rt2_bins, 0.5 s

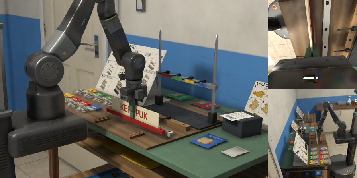R 410 -97 70, 0 0 -100, 100 1 0, 4. Base. Camera -607 -1383 617, 60 76 -26, 78 -62 1

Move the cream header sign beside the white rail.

0 127 128 123 128 128 128 246 128 128 128
